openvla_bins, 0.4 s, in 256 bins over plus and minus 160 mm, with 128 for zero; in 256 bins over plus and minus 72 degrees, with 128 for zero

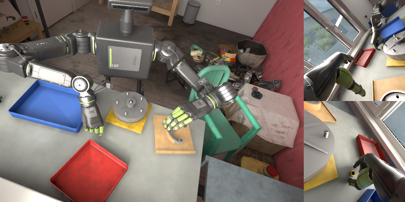R -240 126 792, -16 63 76, 44 74 -51, 23, tips 15 22 125, 15 74 125, 7 45 68, -10 41 61, -22 40 54. L 93 90 687, -51 75 43, 74 13 66, 96, tips 15 12 123, 21 -106 124, 4 -106 125, -13 -107 122, -28 -104 102. Base. Camera 733, 16 -63 -76

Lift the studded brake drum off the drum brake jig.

133 111 108 127 121 124 5 128 141 126 129 116 127 128 127 126 128 129 127 129 128 129 128 128 128 128 128 128 255 128 128 128 128 128 128 128 128 128 128 128 128 128 128 128 128 128 128
